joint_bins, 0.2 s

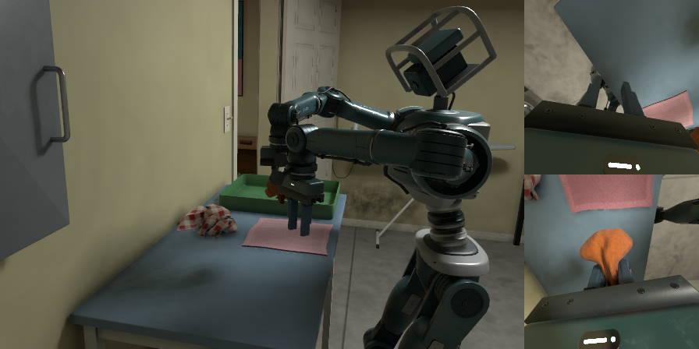R joints 110 -8 -102 64 -65 86 -23, 460 109 213, 0 0 -100, -100 -4 0, 18. L joints 128 67 -123 114 -77 86 -98, 401 322 188, 1 0 -100, 64 -77 1, 36. Torso joints 460. Base. Camera 382 1296 561, 10 -96 -25, -99 -11 2

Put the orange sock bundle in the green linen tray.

128 127 128 127 128 128 128 22 128 128 128 128 128 128 128 83 128 127 123 128
